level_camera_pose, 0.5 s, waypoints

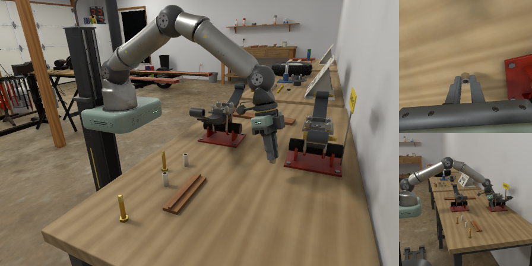R 205 335 651, 15 96 -25, 64 10 76, 16. Base. Camera 1216, -1 37 93, 100 3 0
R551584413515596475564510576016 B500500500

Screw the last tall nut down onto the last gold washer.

R542576431507599489502511599000 B500501500
